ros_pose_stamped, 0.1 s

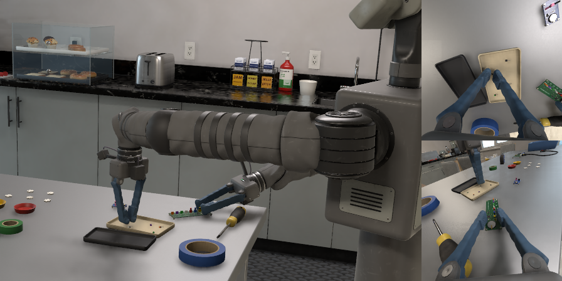R 596 -124 25, 47 82 -32, 87 -50 0, 24. L 679 105 31, 0 1 -100, -13 -99 -1, 6. Camera -397 1285 615, 56 -80 -22, -81 -58 5
right_pose: {position: {x: 0.5956, y: -0.1235, z: 0.0248}, orientation: {x: -0.703, y: -0.407, z: -0.505, w: 0.291}}
right_gripper: {position: 0.0239}
left_pose: {position: {x: 0.6787, y: 0.1047, z: 0.0305}, orientation: {x: -0.998, y: 0.065, z: -0.002, w: 0.006}}
left_gripper: {position: 0.0060}

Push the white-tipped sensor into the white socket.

right_pose: {position: {x: 0.5953, y: -0.1242, z: 0.0172}, orientation: {x: -0.707, y: -0.408, z: -0.501, w: 0.288}}
left_pose: {position: {x: 0.6783, y: 0.1046, z: 0.0231}, orientation: {x: -0.997, y: 0.077, z: -0.002, w: 0.006}}
left_gripper: {position: 0.0080}
